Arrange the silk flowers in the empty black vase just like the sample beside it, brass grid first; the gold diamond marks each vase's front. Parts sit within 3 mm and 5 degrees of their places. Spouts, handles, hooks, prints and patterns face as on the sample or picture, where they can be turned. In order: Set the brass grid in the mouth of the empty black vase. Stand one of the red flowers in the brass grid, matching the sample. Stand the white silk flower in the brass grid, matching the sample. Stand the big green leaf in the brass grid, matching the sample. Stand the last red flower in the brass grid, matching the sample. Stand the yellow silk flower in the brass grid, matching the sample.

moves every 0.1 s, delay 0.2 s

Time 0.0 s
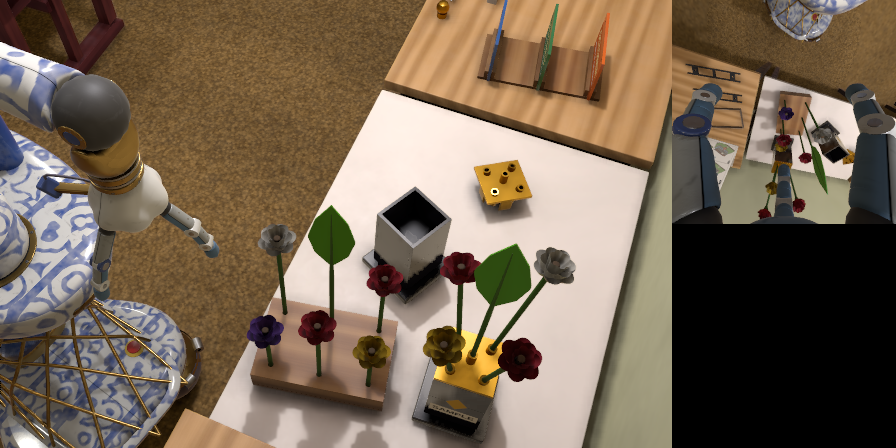C558 R440697371501600500557500582142t500418647i571541647m429541647e365636402

hold
B500501500
B500505500
B500511500
B500517500
B500521500
B500526500
B500530500
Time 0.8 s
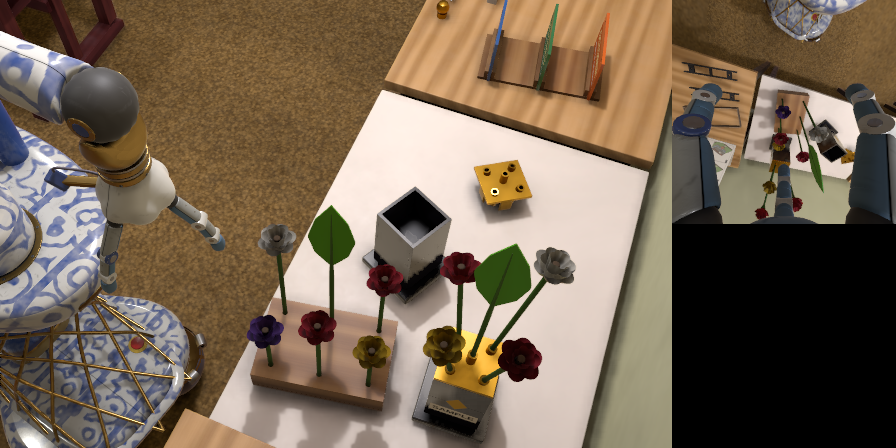C558 R442697375501600500557499582142t500418647i571541647m429541647e367636406

B500535500
B500539500
B500542500
B500545500
B500548500
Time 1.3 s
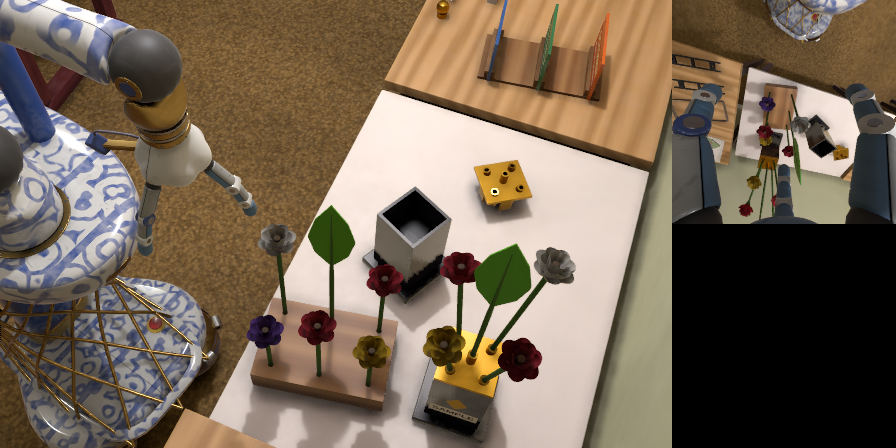C558 R452697389501600500557499582142t500418647i571541647m429541647e377636420

B500550500
B500551500
B500552500
B500553500
B500553500
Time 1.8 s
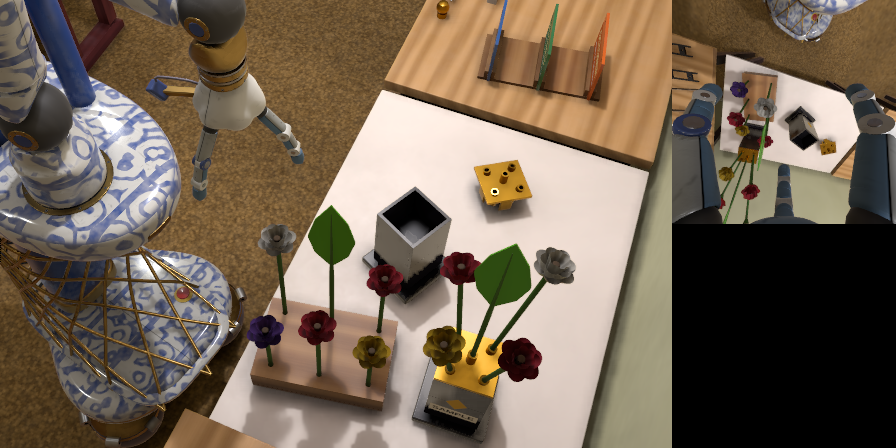C558 R468697411500600500557500582142t500418647i571541647m429541647e392636442

B500552500
B500551500
B500549500
B500547500
B500545500
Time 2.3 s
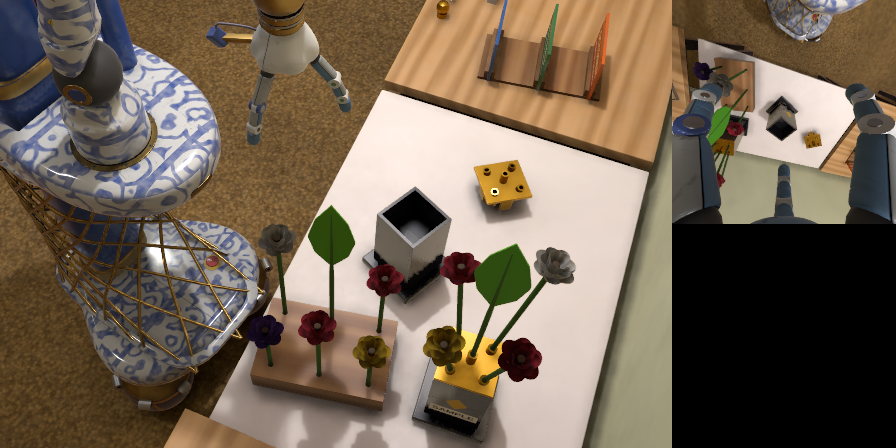C558 R484697435500600500557500582142t500418647i571541647m429541647e409636466

B500542500
B500537500
B500533500
B500529500
B500525500
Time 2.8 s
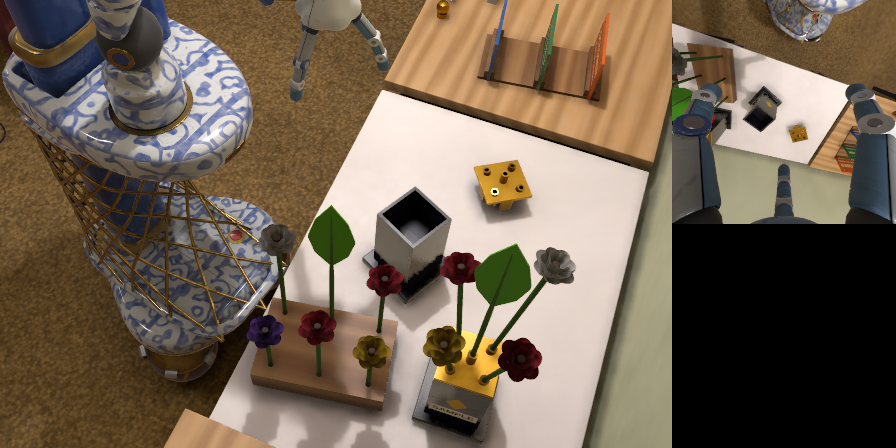C558 R499697456500600500557500582142t500418647i571541647m429541647e425636488

B500520500
B500514500
B500509500
hold
hold
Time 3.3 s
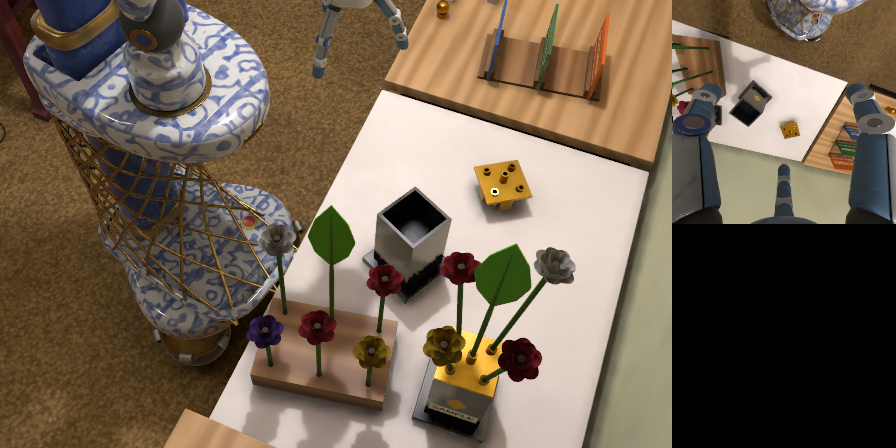C558 R505697465500600500557500582142t500418647i571541647m429541647e430636496

hold
hold
hold
R504504500500503500500t500505500i496498500m504498500
R510510500500507500500t500510500i491495500m509495500
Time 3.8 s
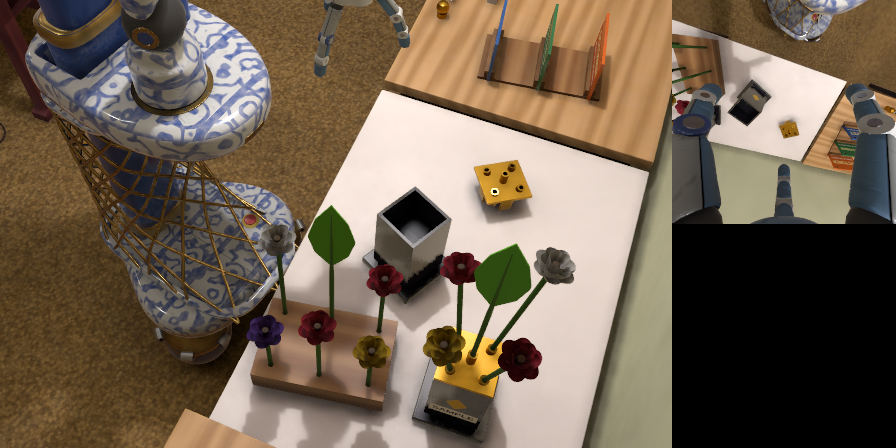C558 R505697465500600500557500582142t500418647i571541647m429541647e430636496

R516517500501511499500t500511500i490494500m510494500
R521522500501515499500t500510500i491495500m509495500
R523525500501517499500t500507500i491495500m509495500
R525526500501518499500t500506500i491495500m509495500
R524525499501519498500t500505500i491495500m509495500
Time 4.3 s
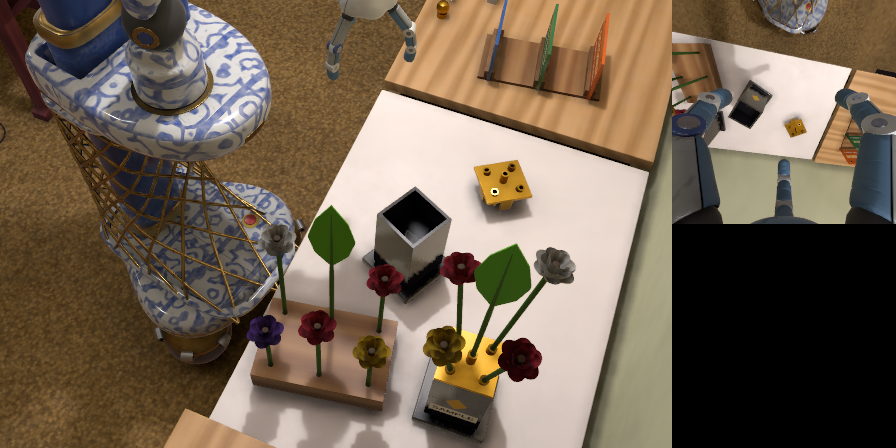C558 R513705466501600501572498569120t500432647i559534647m441534647e439638495

R523524500501519498500t500506500i491495500m509495500
R522524500501519498500t500507500i491494500m509495500
R522524500501519498500t500508500i491494500m509494500
R522523499501519499500t500508500i490494500m510494500
R521522500501519499500t500508500i490494500m510494500
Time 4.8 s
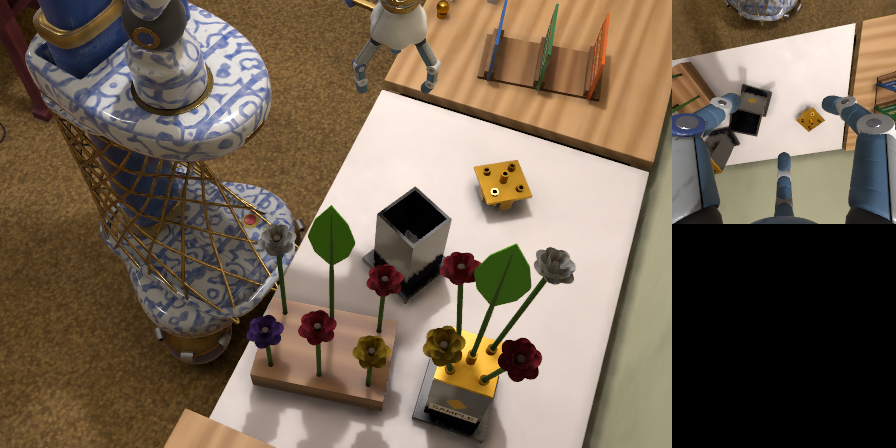C558 R527719466504600503592495539093t500441647i546526647m454526647e451642494

R521522500501519498500t500508500i489494500m511494500
R521522500501519498500t500508500i489494500m511494500
R521521500501519498500t500511500i489494500m511494500
R520521500501519498500t500512499i488494499m511493499
R520521500501519498500t500513499i490494499m510494499
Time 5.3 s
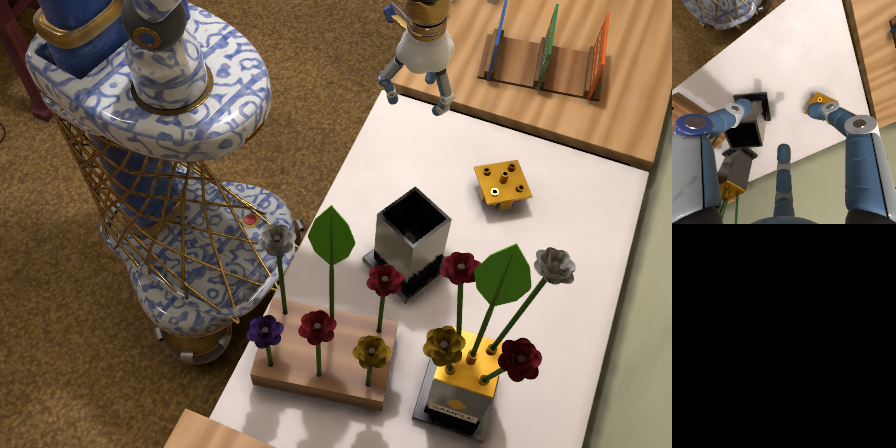C558 R537731466506600503600494507065t500453647i532518647m468519647e461647493

R520521500501519498500t500513500i495497500m505497500
R520522500501519499500t500512500i497498500m504498500
R520522500501519499500t500506500m501500500
R521522500501519498500t500506498i489494496m511494496
R521522500501519498500t500502500i499499500m501500500
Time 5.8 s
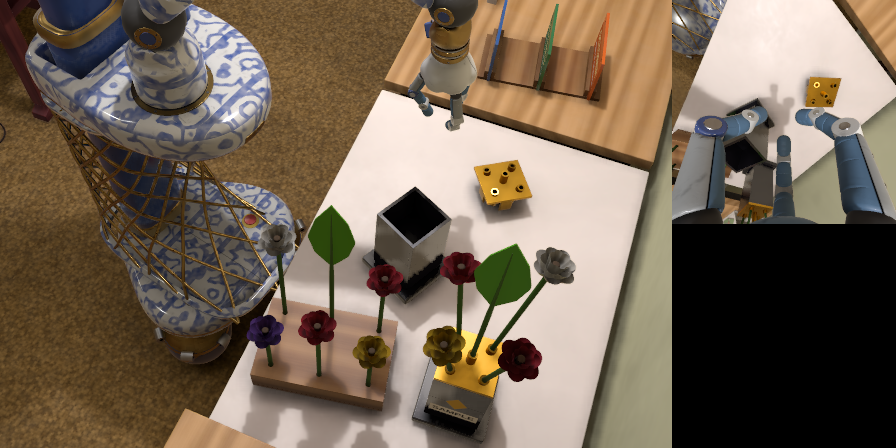C558 R549743466509600503595492470034t500472647i520512647m479512647e472654494

R521522500501518498500t500503499i496498498m504498498
R521523500501519498500t500510497i490494495m510494495
R522524500501519498500t500500501i502501501m498501501
R522524501501519499500t500503499i497498499m503498499e520525506
R523524500501519499500t500496502i509505503m492505503
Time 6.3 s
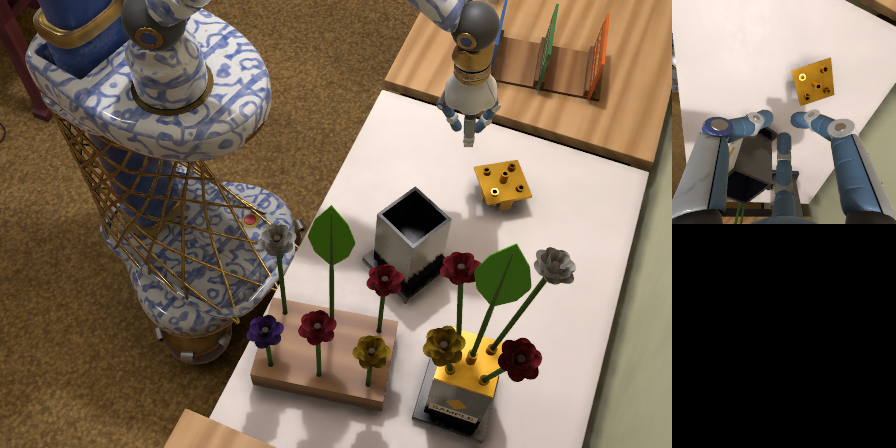C558 R562756466512599501576492435013t500481644i511506643m489507643e485668495

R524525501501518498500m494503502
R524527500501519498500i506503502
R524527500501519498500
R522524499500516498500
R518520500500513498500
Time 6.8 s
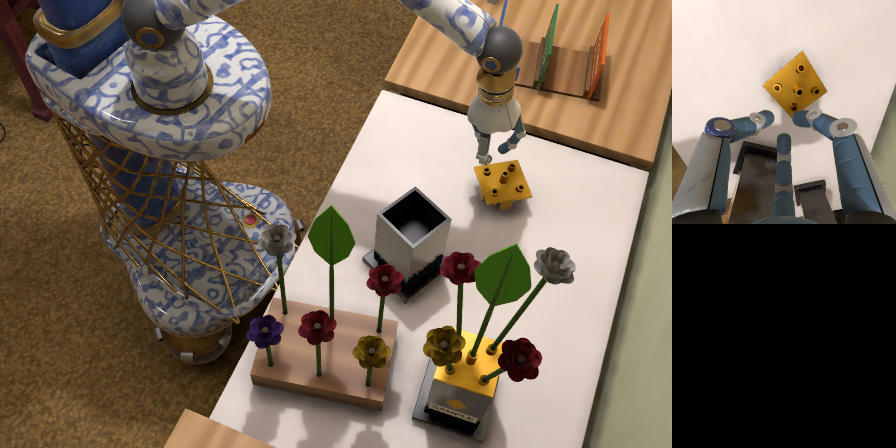C558 R575771467513599499547493412027t500478646i519510646m482510646e496685496

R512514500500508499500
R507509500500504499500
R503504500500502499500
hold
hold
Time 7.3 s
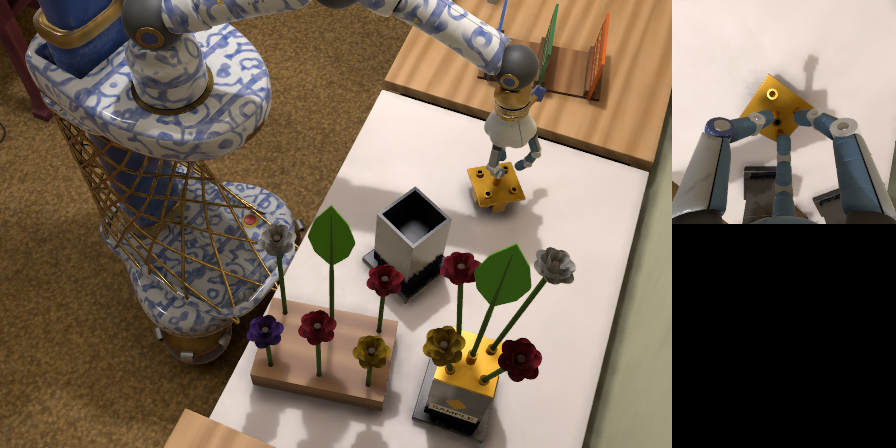C558 R582779467514599497531493405028t500478646i519511646m481511646e500695495

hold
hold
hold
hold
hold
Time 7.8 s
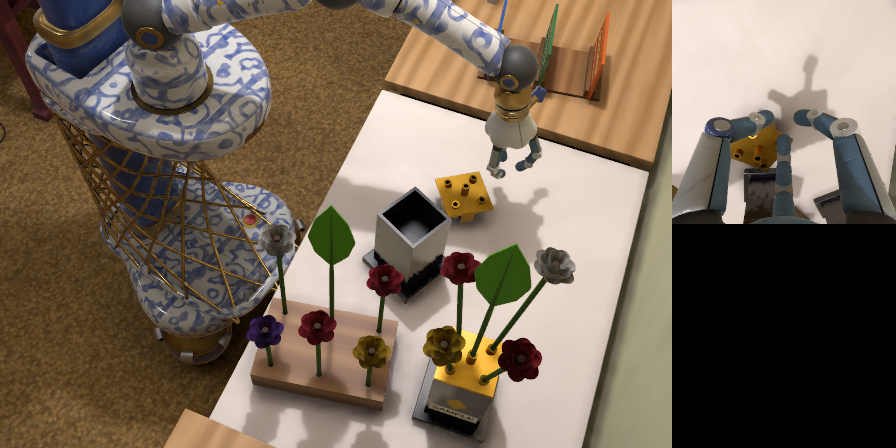C558 R582779467514599497531493405028t500478646i519511646m481511646e500695495

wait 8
R492499497501501501500
R483498493501502502500
R471497489501503503500
R462499487501504504500
R462505487501504504500
R470511489501503503500
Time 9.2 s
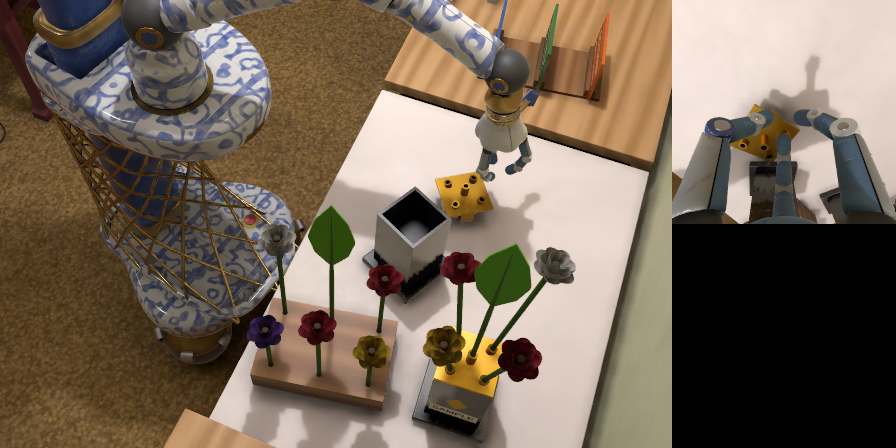C558 R573779463511599498528495404028t500478646i519511646m481511646e496685495

R483515494500502502500
R494517498500501502500
R499515500
R500511500
R500505500
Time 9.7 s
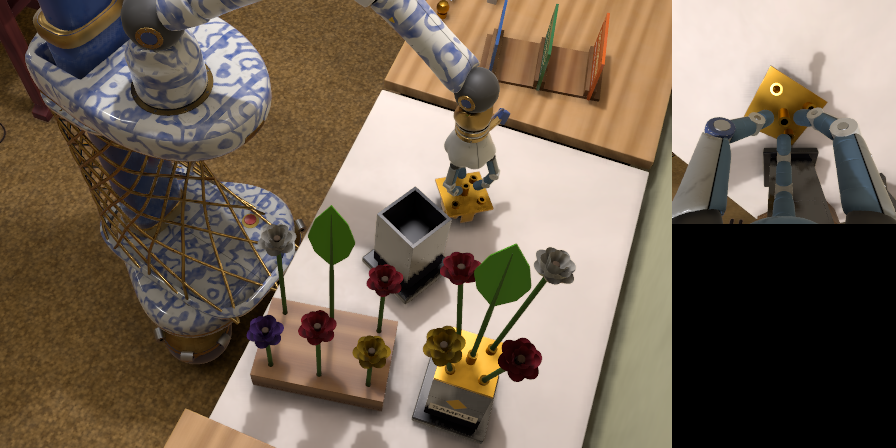C558 R562785459507600499524497403028t500478646i519511646m481511646e495683494

hold
hold
Rt500504500i496498500m504498500
R500500500
Rt500504500i496498500m504498500
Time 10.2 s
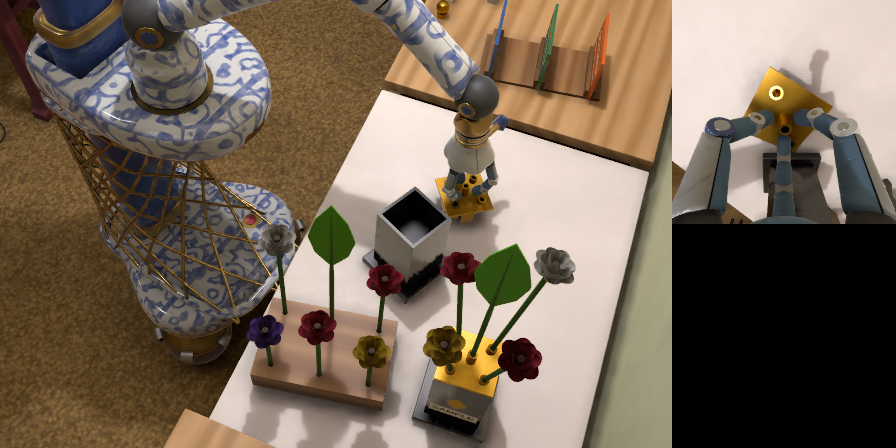C558 R562788459507600499524497403026t500479646i519510646m482510646e496685494

Rt500504500i496498500m504498500
Rt500504500i496498500m504498500
Rt500504500i496498500m504498500
Rt500505497i492496496m507496496
Rt500511494i485491490m515491491
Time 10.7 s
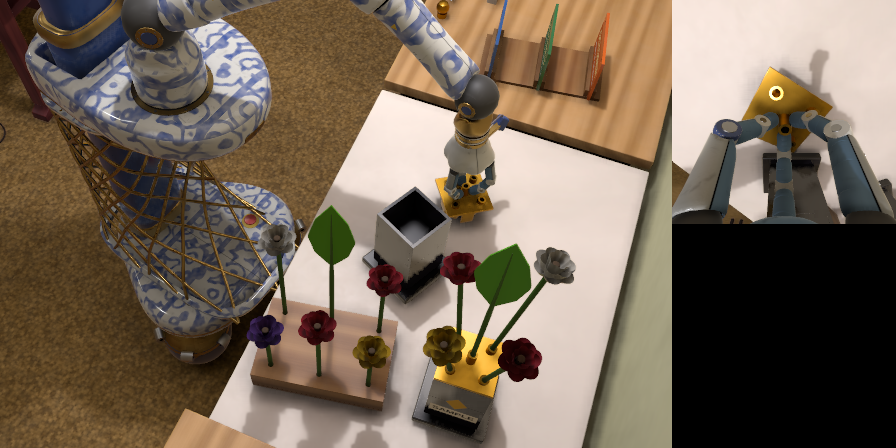C558 R562788459507600499524497403014t500485646i513508647m488507647e496685494

Rt500509495i487492491m512493492
Rt500509496i487492492m513494493
Rt500511495i485491491m514494492
Rt500512494i484491490m515493491
hold
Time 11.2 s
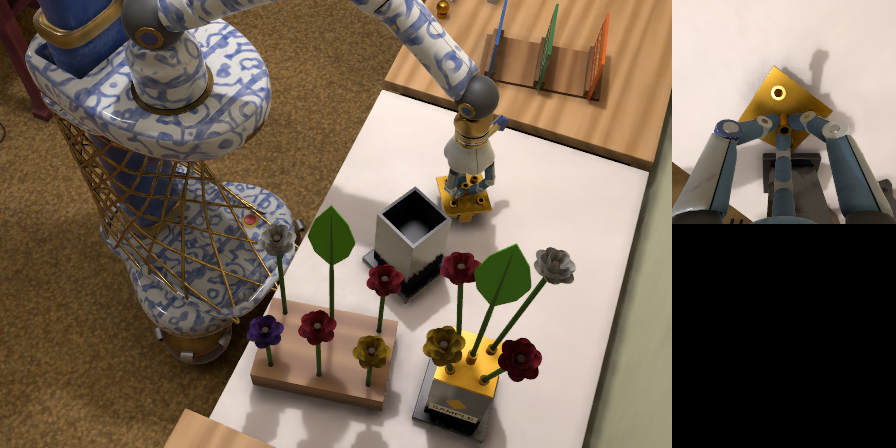C558 R562788459507600499524497403010t500487645i512507645m489505645e496686494

Rt500511494i485490490m515494491
hold
R500498500
hold
hold
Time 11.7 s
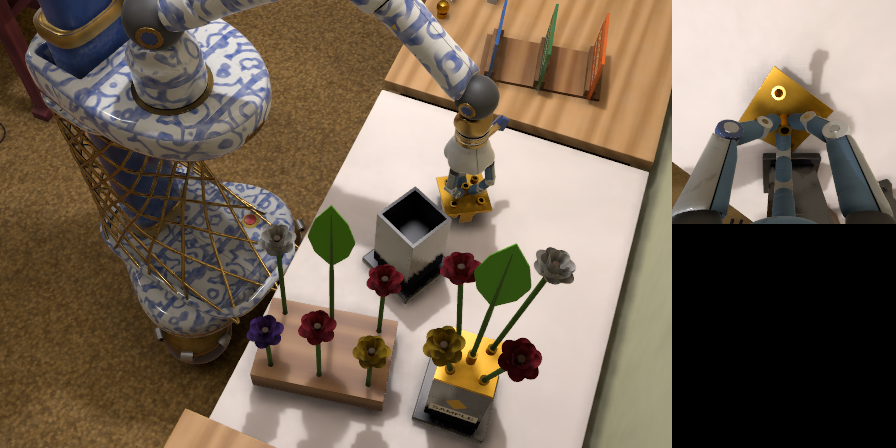C558 R562788459507600499524497403009t500487645i512507645m490505645e496685494

hold
R500491500
R499480499500501500500
R499467497500505500500
R498456495500510500500i484490490m515494491e491482506
R498452492500514500500t500513493i482488488m518493489e491483506
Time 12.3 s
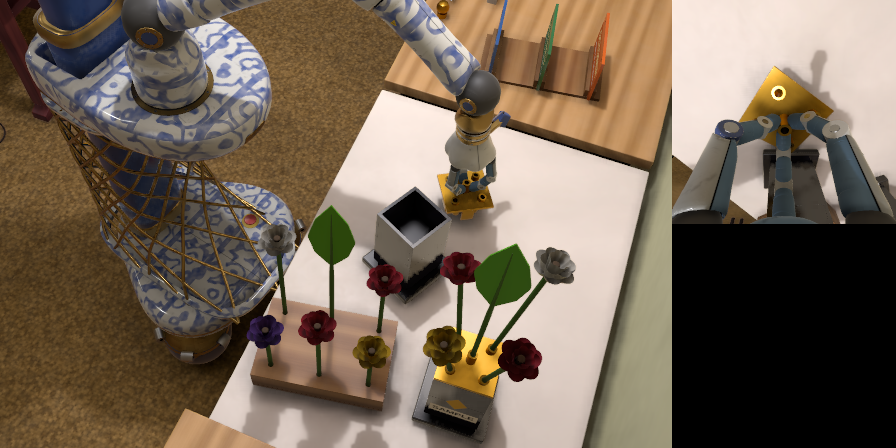C558 R562782459507600498522497403009t500487645i512507645m490505645e494681494

R498452490500517500500t500515491i480487485m520491487
R497456489501519500500t500516491i479486485m521491486
R496459489501519501500
R494463487500519501500i478487484
R491467485500519501500
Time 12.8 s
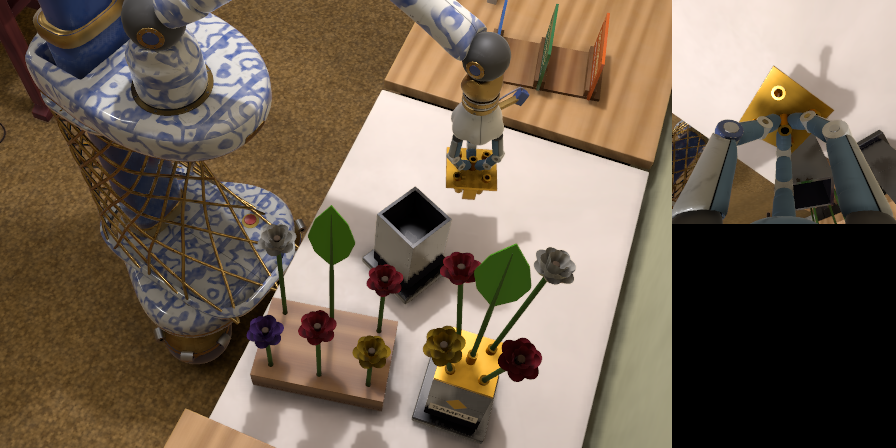C558 R561760455507600498496498400009t500488645i512506645m490505645e490674496

R487471483500519501500
R483476480500519500500
R477483476501519500500
R473488472501519501500
R468494469500519501500
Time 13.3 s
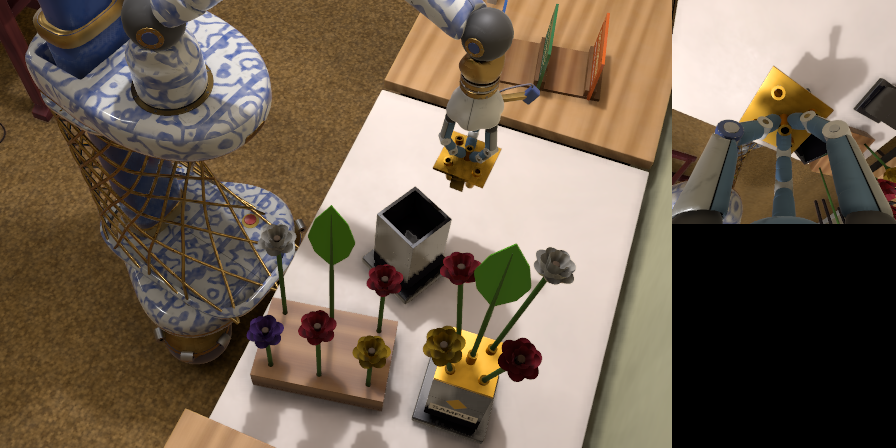C558 R555743446504600496461498408008t500488645i512506645m490505645e486669494

R465499468500518501500
R467502471500516501500
R474504477500513500500
R483505485500508500500e500500498
R492504493500504501500e503503500
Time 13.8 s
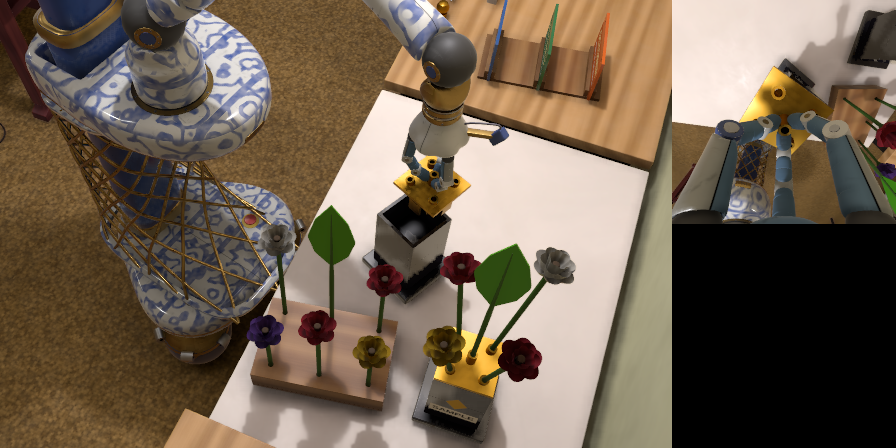C558 R538740429502600496432499427008t500488645i512506645m490505645e481664489

R497503497
hold
hold
hold
Ri478486484m520492487
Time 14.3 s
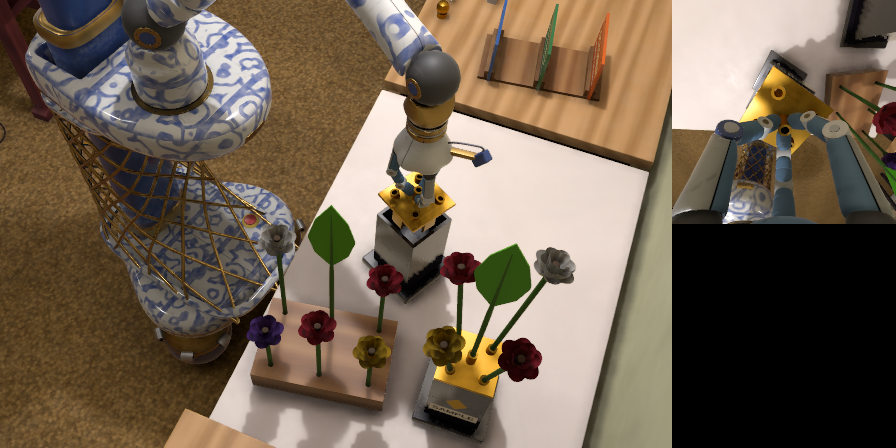C558 R533743425501600496426498433008t500488645i512506645m490505645e482664488

hold
hold
R500501502499498499500
R500504504498496499500
R500507505499496499500
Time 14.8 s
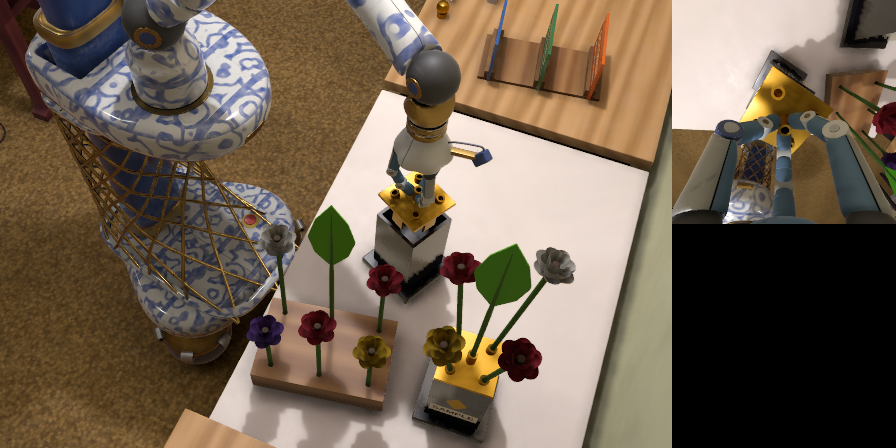C558 R534743425501600496426498432009t500488645i512506645m490506645e482664488

R500508503499497499500
R500509501
R500509501
R500512500
R500514500
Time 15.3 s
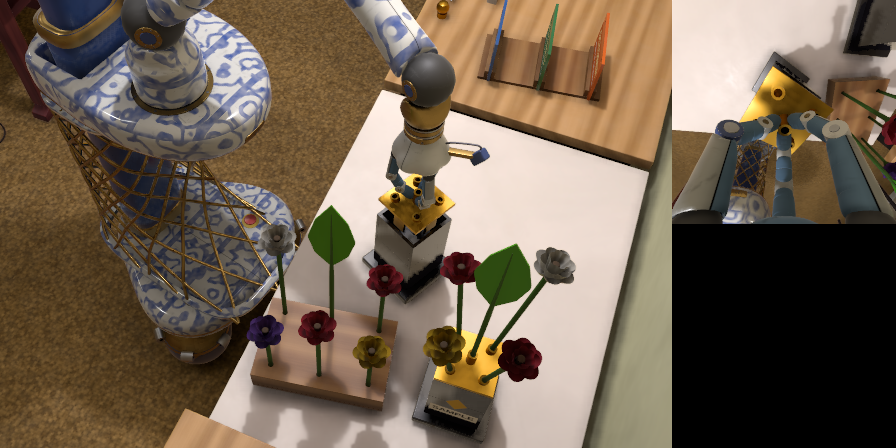C558 R534747426503600494430498429009t500488645i512506645m490506645e481663490

R500515500
R500515500
R499512500
R499508500
R500504500
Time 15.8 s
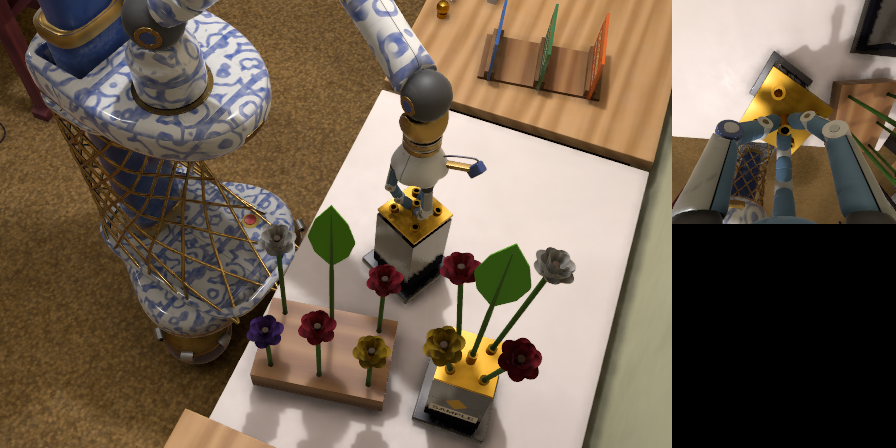C558 R534756426503600494430498429008t500488645i512506645m490506645e484666489

R500500500
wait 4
R500500500m520493488
hold
hold
R500501500t500508496i488493493m511496495
Rt500499500i499500500m500499500
Ri501500500m499500500
Rt500498500i501500500m499501500
Rt500498500i501500500m499501500
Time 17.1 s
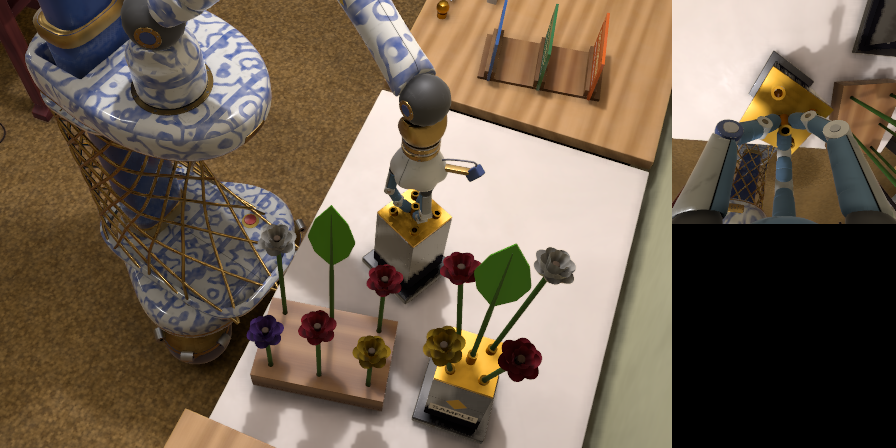C558 R534757426503600494430498429011t500487645i513507646m489506645e484667489

Rt500497500i502501500m498502500
Rt500497500i503502499m497502499
hold
Rt500498500i502501500m497502500
Rt500498501i502501501m497502502
Rt500497501m497502502
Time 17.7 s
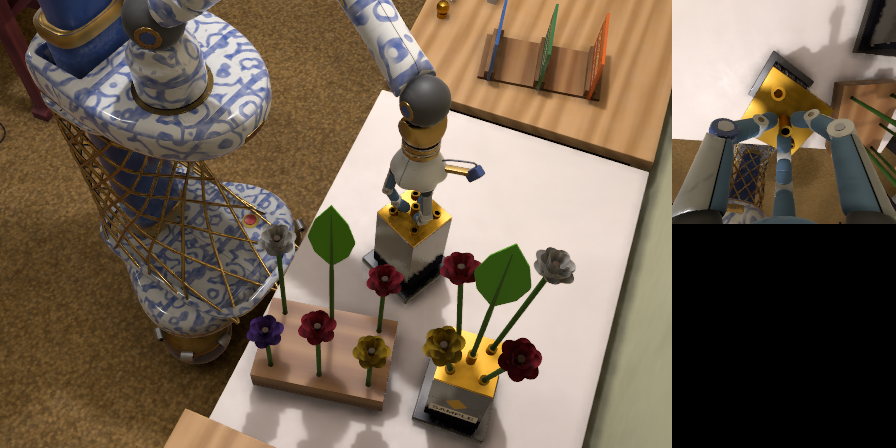C558 R534758426503600494430498429018t500483645i516509645m486508645e484667489

Ri501501501
hold
Rm499500500
hold
R500495500m499500500
R501487501
R497482501499500499500
R491481499498500498500
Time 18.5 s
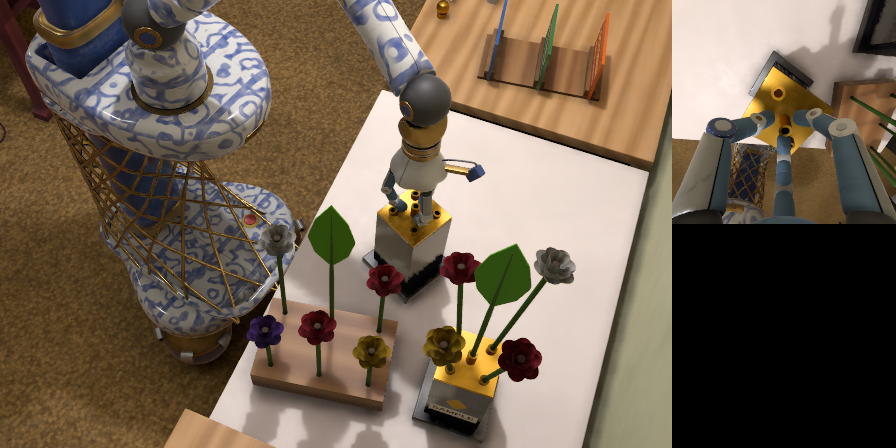C558 R534756426503600494430498429025t500479646i518510647m482510646e483666489

R480482497495501496500
R466485495490502493500
R458489493486503491500
R459494491485504491500
R467499489485504491500
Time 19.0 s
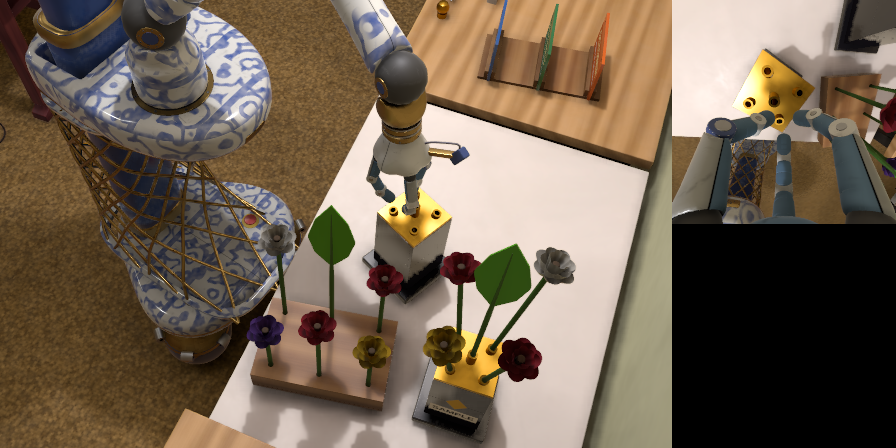C558 R526747425510598485429497430026t500479646i518510647m482510646e474656494

R477504488485503490500
R485507487484504490500
R491509486484504490500
R496511486484504490500
R497511485484504490500
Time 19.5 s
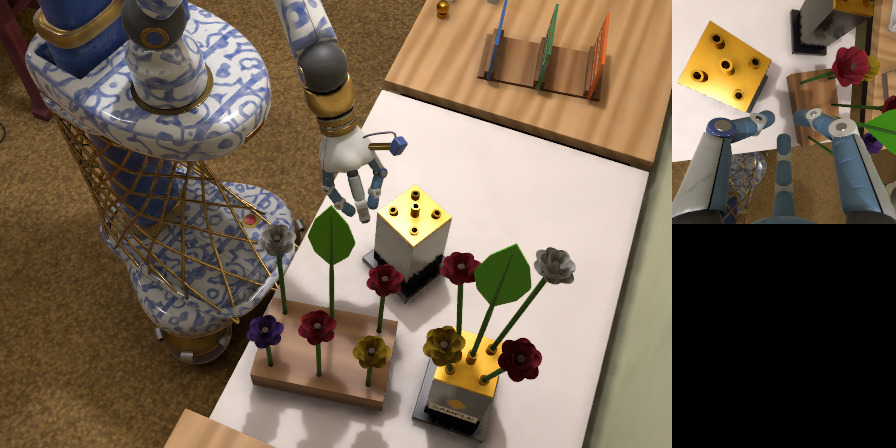C558 R510747418527587458423493437026t500479646i518510647m482510646e458645499

R500512485483504489500
R503512485483504489500
R505513485484504489500
R506514485485504489500
R506514484484504489500
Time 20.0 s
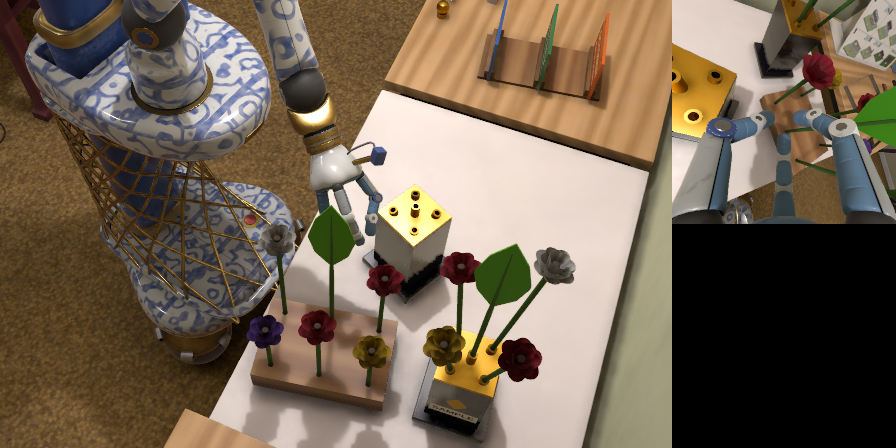C558 R509753409537563432416491446026t500479646i518510647m482510647e460646488

R506514484484504489500
R506514484484504489500
R507514483484503489500
R506513484485503490500
R506512486487503491500e527544494
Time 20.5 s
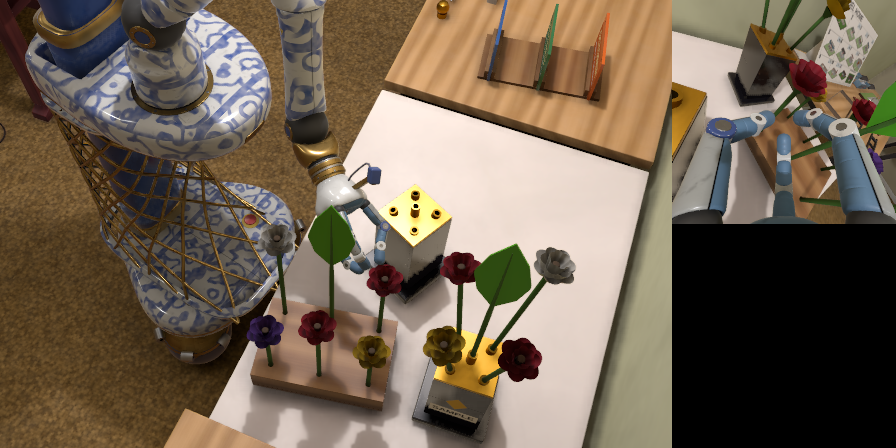C558 R513760399541533415411495455026t500479646i518510647m482510646e479664481

R505509489490502493500
R503505493494501496500
R501502496497501498500
hold
R500500499
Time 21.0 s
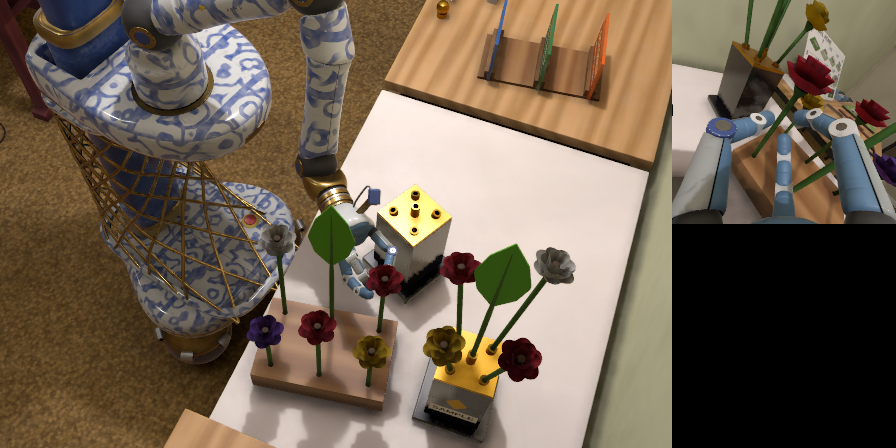C558 R516765392540509409408499460026t500479646i518510647m482510647e492683477

hold
hold
hold
R502500494499500501500
R504500489
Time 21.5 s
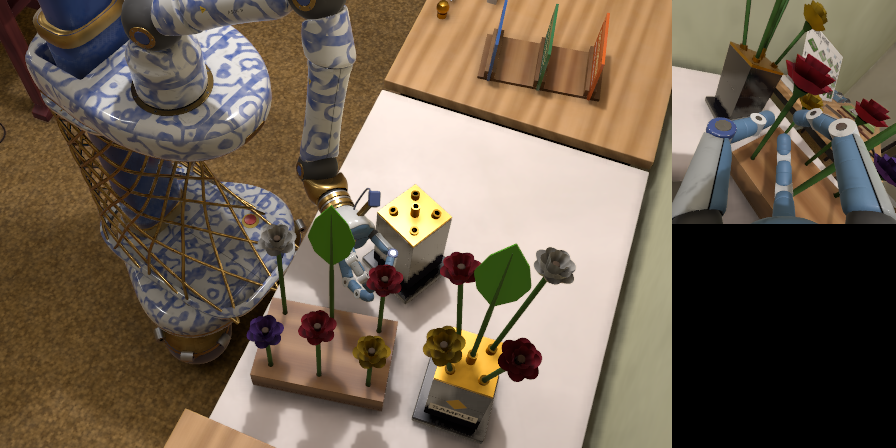C558 R516765392539508408408500461026t500479646i518510647m482510647e492684476

R504500489499501500500
R503500492
R501500495500500500500
hold
hold
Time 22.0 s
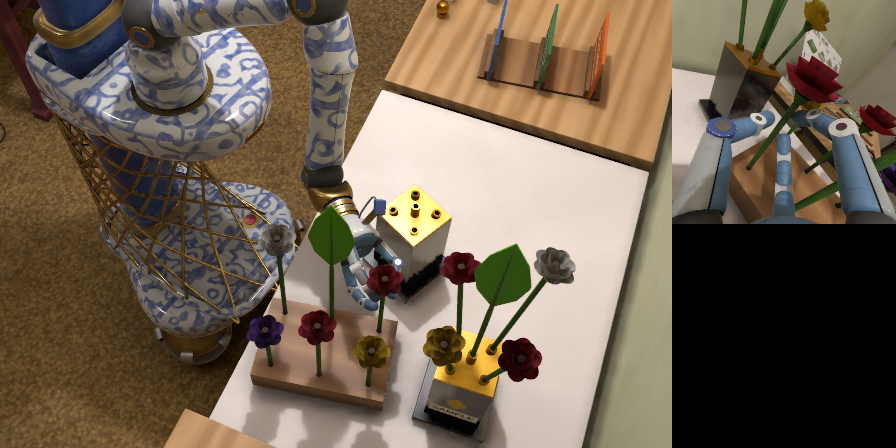C558 R518765387538506408408498462026t500479646i518510647m482510647e492686474

Rt500502500i498499500m502499500
Rt500504500i496498500m504498500
Rm504498500
Rt500504500i495497500m504498500
Rt500504500i495497500m504498500
Rt500504500m504498500
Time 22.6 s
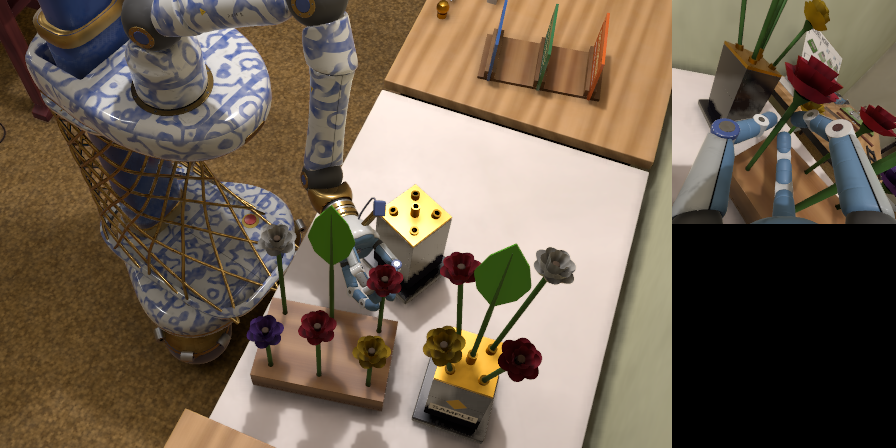C558 R518765387538507408408498461017t500483646i514508647m485508647e492686474

Rt500504500i495497500m504497500
Rt500499500i500499499m505497500
Rt500502499i497498498m503498498
Rt500506497i493495496m506496496
Rt500508496i492495496
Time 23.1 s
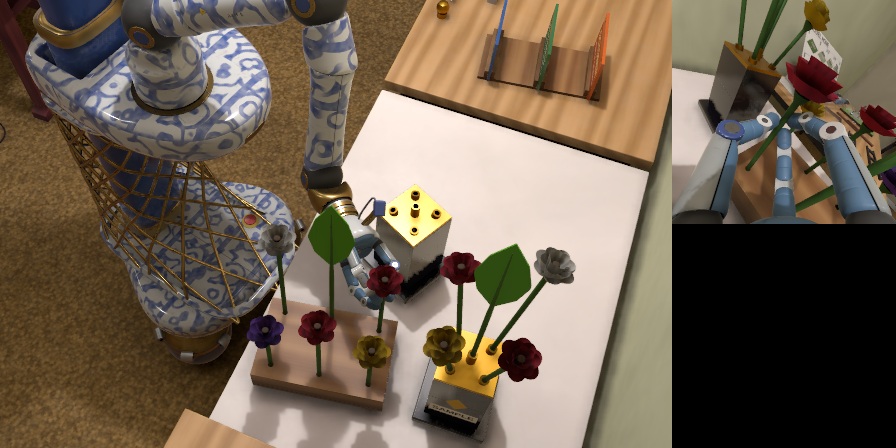C558 R518765387538507408408498461011t500485647i511507647m490506647e492686474

Ri494495497
Rt500507497i497496498m503496498
Ri497495498
hold
R500498500
R500491500
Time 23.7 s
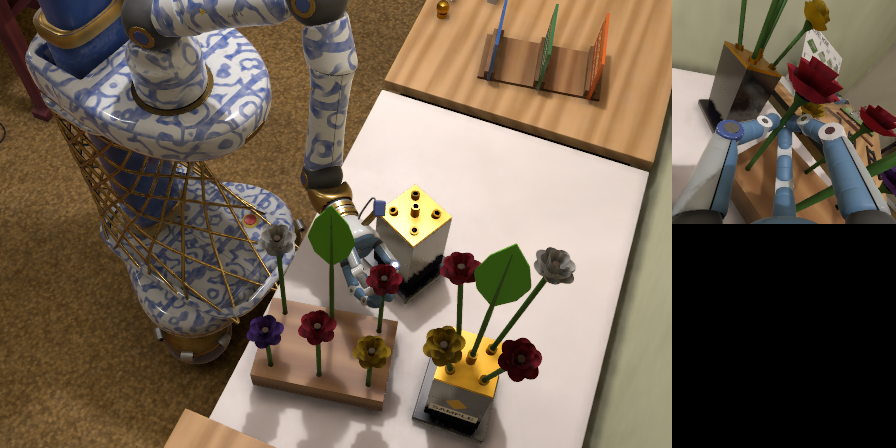C558 R518765387538507408408498461006t500486646i508506646m492506645e492686474

R500483501
R500474501i498494498m502495498
R501468501
R505468504499500500500
R511471508
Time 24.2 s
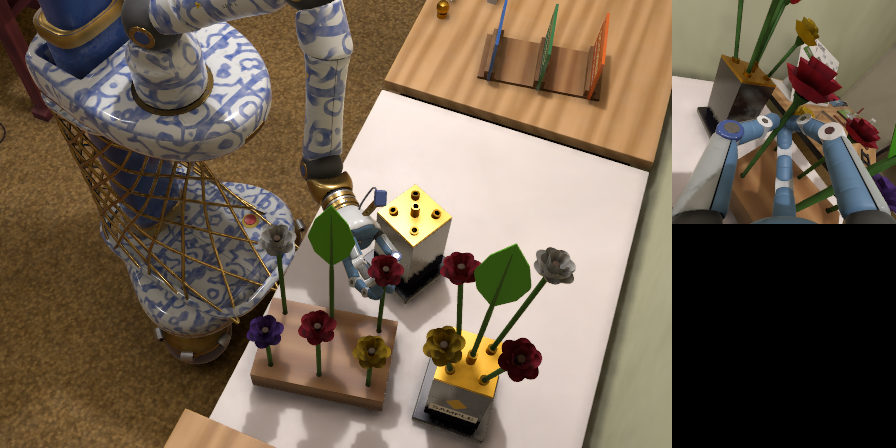C558 R518757387539507408408498461006t500486646i508505646m492505645e489679476

R522471514497501500500
R531469519495501500500e498488525
R536469523495501500500
R538470524495501500500i499495498m501495499
R538471526495501501500
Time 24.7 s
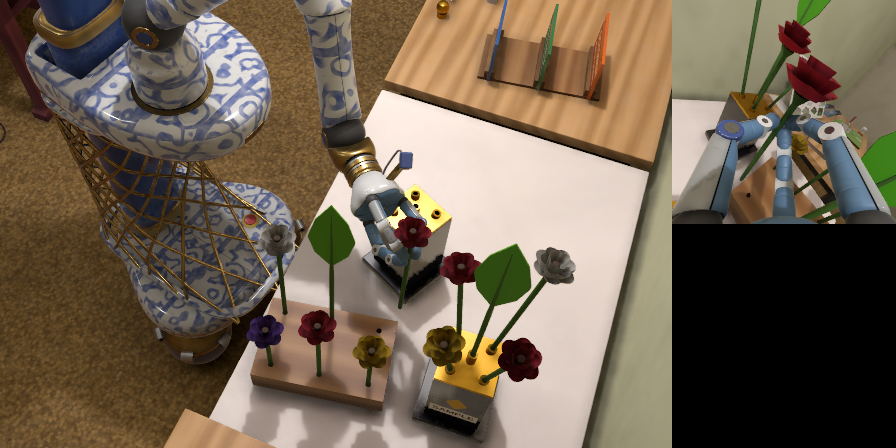C558 R531738396537501407407496462006t500486646i508505646m492505645e484667488

R537471528497500502500
R533472530500499504500
R527475531502498506500
R517480530506496508500
R508486528509495509500
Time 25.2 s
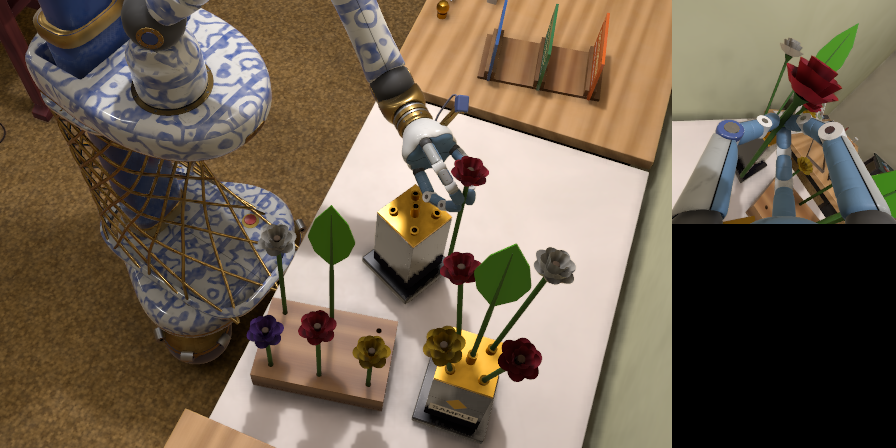C558 R548724410538500407408490463006t500486647i508505646m491505646e481663496

R503491524509496509500
R502495519508497508500
R500498512506498506500
R499500506504499503500
R500501502502499501500
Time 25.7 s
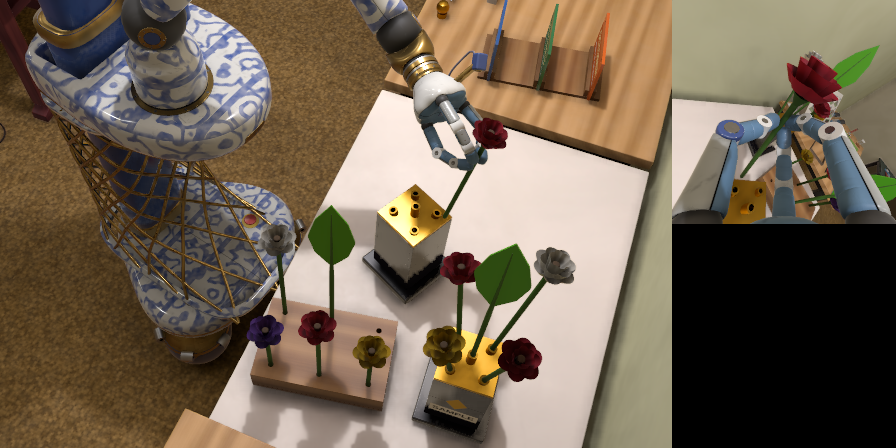C558 R552719424543520412413482454006t500486647i508505646m491505646e470652500

hold
hold
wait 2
R499501501
R498502503
R498502504
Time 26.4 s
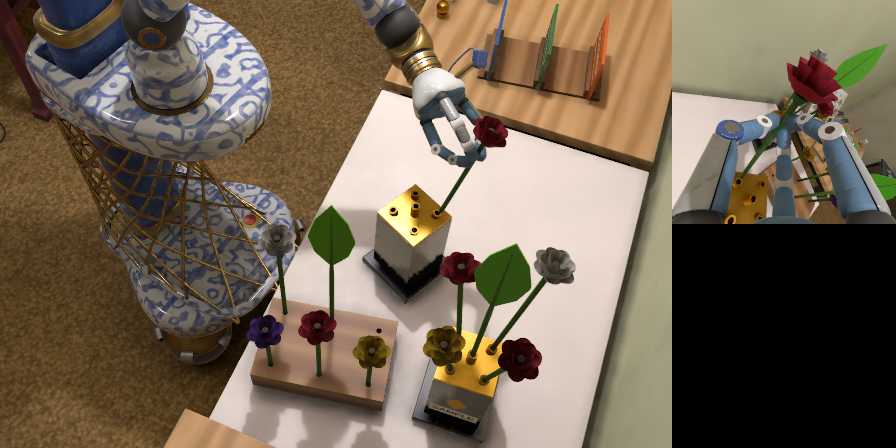C558 R552719425543523413414482453006t500486647i508505646m491505646e468651500

R498503503
R499503501
R499503500
R499504499
R499505498
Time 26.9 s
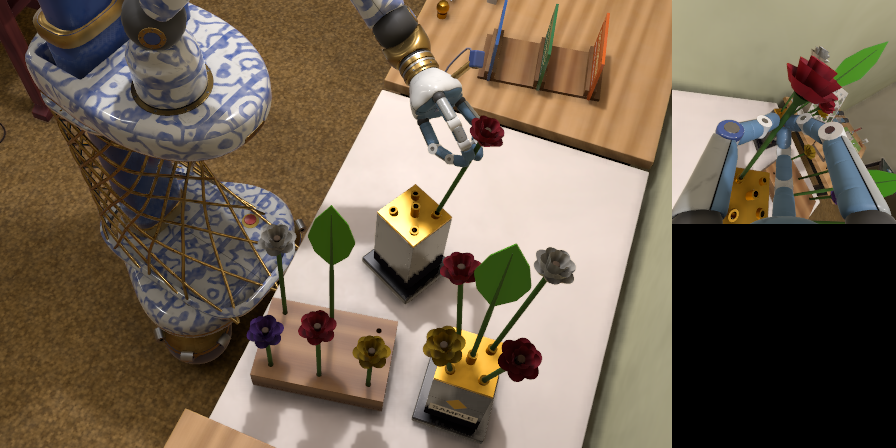C558 R551721426543523413414482453006t500486647i508505646m491505646e468651501

R499505499
R499504500
hold
hold
hold
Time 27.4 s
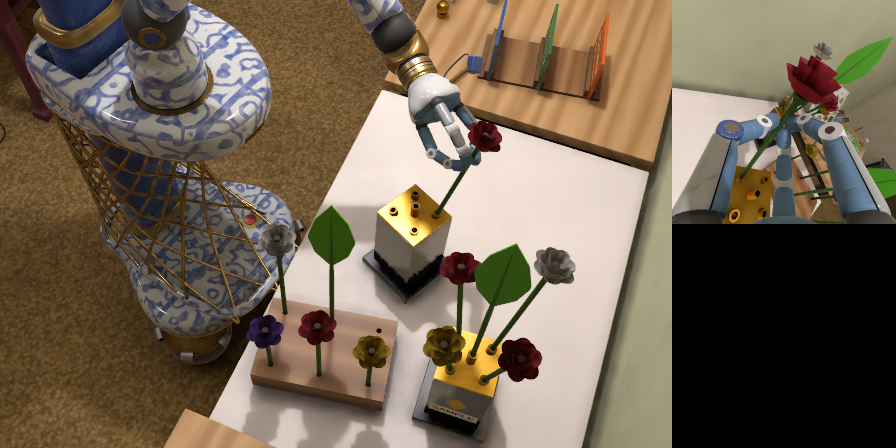C558 R550723426543523413414482453006t500486647i508505646m491505646e470652501

R497506499501501500500
R495513498502501500500
R495519498
R495521500501500499500
R496517501
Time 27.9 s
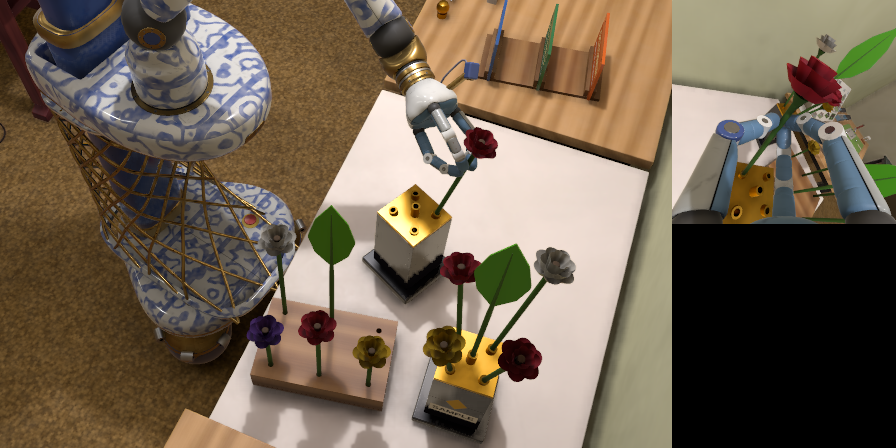C558 R549727425542524413413483453006t500486647i508505646m491505646e470653500

R497510500
R499504500
R500501500t500506497i499497499m501496498
Rt500502499i500499500m500499500
Rt500499500i501500500m499500500
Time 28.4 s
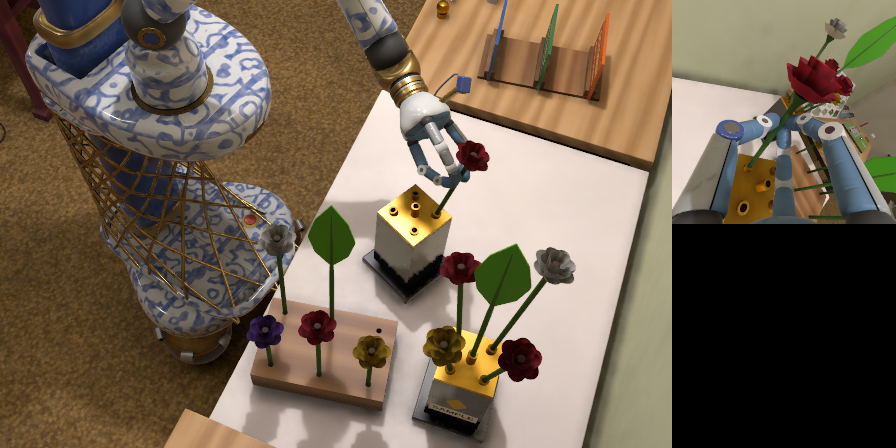C558 R547734425543524413413483453006t500486647i508505646m491505646e474656500

Rt500499500i501501500m499501500
Rt500498500i502501500m498501500
Rt500498500i503501500m497501500
Rt500495499i507503500m493503500
Rt500495500i508504501m493504501
